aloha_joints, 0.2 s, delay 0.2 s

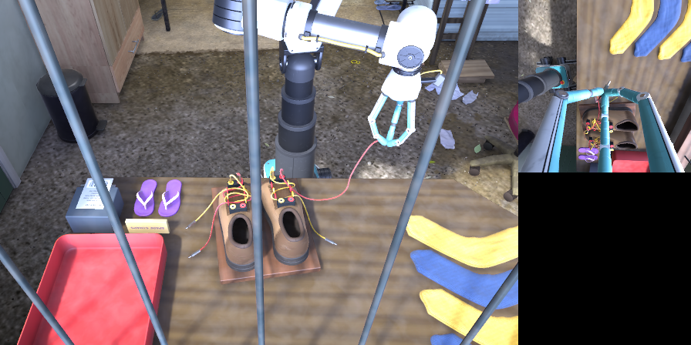R joints 108 9 -102 75 -71 85 -83, 525 105 1083, 1 0 -100, 84 -55 0, 1, tips 0 -9 199, 4 4 199, -6 4 198. Torso joints 398. Base. Camera 1298 -304 1835, -69 8 -72, 14 99 -2
[1.889, 0.151, -1.787, 1.311, -1.246, 1.486, -1.446, 0.01, 0.000, -0.009, 0.199, 0.004, 0.004, 0.199, -0.006, 0.004, 0.198, 0.398, 0.000, 0.000, 0.000]

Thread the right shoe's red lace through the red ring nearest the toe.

[2.074, 0.209, -1.766, 1.381, -1.094, 1.580, -0.837, 0.00, 0.000, -0.002, 0.196, -0.003, -0.002, 0.195, 0.001, -0.001, 0.196, 0.398, 0.000, 0.000, 0.000]
